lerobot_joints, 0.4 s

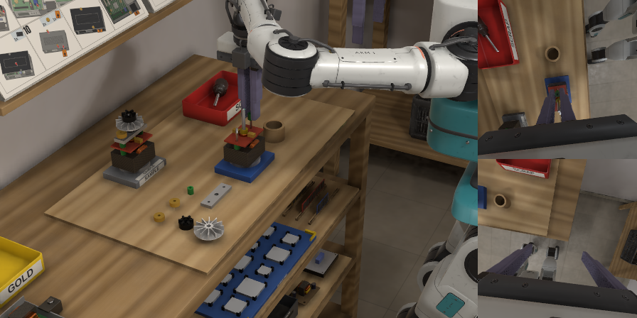R joints 107 43 -83 119 -70 100 -101, 355 -153 205, 0 0 -100, 0 -100 0, 128. L joints 100 42 -94 96 98 -92 -38, 484 203 127, 0 0 -100, -100 4 0, 12. Torso joints 360. Base. Camera -198 1517 955, 40 -74 -54, -89 -46 -3
{"right_j1.pos": 106.7, "right_j2.pos": 43.1, "right_j3.pos": -83.0, "right_j4.pos": 119.4, "right_j5.pos": -70.1, "right_j6.pos": 99.7, "right_j7.pos": -101.2, "right_grip.pos": 100, "left_j1.pos": 99.9, "left_j2.pos": 41.7, "left_j3.pos": -94.4, "left_j4.pos": 95.6, "left_j5.pos": 97.6, "left_j6.pos": -91.6, "left_j7.pos": -38.5, "left_grip.pos": 9, "t1.pos": 360.5, "forward.pos": 0.0, "left.pos": 0.0, "turn_left.pos": 0.0}

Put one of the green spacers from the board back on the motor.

{"right_j1.pos": 106.7, "right_j2.pos": 43.1, "right_j3.pos": -83.0, "right_j4.pos": 119.4, "right_j5.pos": -70.1, "right_j6.pos": 99.7, "right_j7.pos": -101.2, "right_grip.pos": 100, "left_j1.pos": 97.7, "left_j2.pos": 41.9, "left_j3.pos": -95.1, "left_j4.pos": 96.1, "left_j5.pos": 95.8, "left_j6.pos": -89.6, "left_j7.pos": -38.2, "left_grip.pos": 6, "t1.pos": 360.5, "forward.pos": 0.1, "left.pos": 0.0, "turn_left.pos": 0.0}
